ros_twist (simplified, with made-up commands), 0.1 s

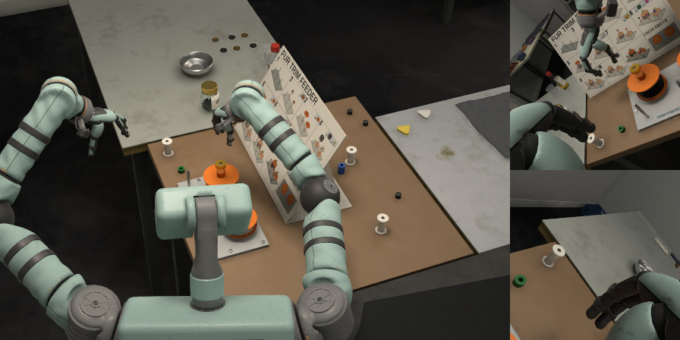R 756 -20 145, -1 0 -100, 86 51 -1, 40, tips 13 13 105, 17 66 105, 3 66 106. L 611 244 252, -1 0 -100, -71 71 1, 81, tips 13 11 103, 18 -89 104, 4 -89 106. Base. Camera -752 -76 1428, 73 -1 -68, -1 -100 0

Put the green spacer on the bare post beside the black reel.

right_twist: {linear: {x: -0.003, y: 0.000, z: 0.002}, angular: {x: 0.00, y: 0.00, z: 0.00}}
right_gripper: {position: 0.040}
right_thumb: {thumb_x: 0.000, thumb_y: 0.000, thumb_z: 0.000}
right_index: {index_x: 0.000, index_y: 0.000, index_z: 0.000}
right_middle: {middle_x: 0.000, middle_y: 0.000, middle_z: 0.000}
left_twist: {linear: {x: -0.003, y: 0.001, z: 0.002}, angular: {x: 0.00, y: 0.00, z: 0.00}}
left_gripper: {position: 0.081}
left_thumb: {thumb_x: 0.000, thumb_y: 0.000, thumb_z: 0.000}
left_index: {index_x: 0.000, index_y: 0.000, index_z: 0.000}
left_middle: {middle_x: 0.000, middle_y: 0.000, middle_z: 0.000}
cmd_vel: {linear: {x: -0.045, y: -0.072}, angular: {z: 0.47}}
